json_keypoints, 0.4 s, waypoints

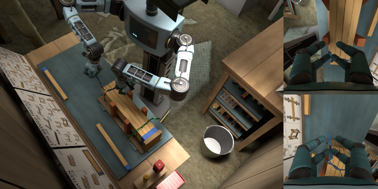R 412 -139 242, 12 -14 -98, -99 1 -13, 23, tips 19 -20 131, 19 19 131, -19 8 128, -19 -8 128. L 375 87 262, -10 7 -99, 96 -24 -11, 26, tips 18 21 131, 19 -21 131, -19 -8 127, -19 8 128. Base. Camera 899 541 1414, -42 -27 -87, -62 79 5
{"right": {"points": [397.2, -121.8, 359.5, 433.3, -139.3, 244.4, 390.8, -138.8, 238.9], "thumb": [18.8, -19.9, 130.7], "index": [18.6, 19.2, 130.8], "middle": [-18.6, 8.0, 127.7], "ring": [-18.6, -8.3, 127.7]}, "left": {"points": [386.8, 78.1, 380.6, 397.2, 81.6, 259.0, 353.1, 92.5, 264.1], "thumb": [18.5, 20.9, 130.8], "index": [18.6, -21.0, 131.2], "middle": [-18.6, -8.5, 127.5], "ring": [-18.6, 8.4, 127.5]}, "base": [0.0, 0.0, 0.000]}

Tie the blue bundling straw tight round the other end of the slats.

{"right": {"points": [365.2, -129.0, 360.8, 398.3, -138.8, 243.8, 356.2, -130.6, 239.2], "thumb": [18.8, -20.0, 130.8], "index": [18.6, 18.8, 130.7], "middle": [-18.6, -4.3, 121.3], "ring": [-18.6, 4.2, 121.1]}, "left": {"points": [429.8, 62.2, 377.8, 440.0, 40.2, 258.1, 410.2, 74.4, 257.9], "index": [18.6, -20.6, 131.1], "middle": [-18.6, 4.4, 120.6], "ring": [-18.6, -4.4, 120.8]}}
